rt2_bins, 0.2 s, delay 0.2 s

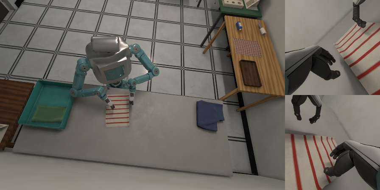R 401 -152 882, 3 4 -100, 97 25 4, 44, tips 15 17 124, 21 76 125, 4 76 125. L 438 52 883, 8 -1 -100, -93 36 -8, 32, tips 15 -24 125, 21 -70 125, 4 -70 125. Base. Camera 885 -111 2195, -33 21 -92, 41 91 6

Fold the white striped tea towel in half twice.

0 124 140 124 125 129 114 149 127 128 128 128 127 128 128 127 128 116 139 124 128 132 149 155 128 129 128 128 127 128 128 127 128 128 128 128
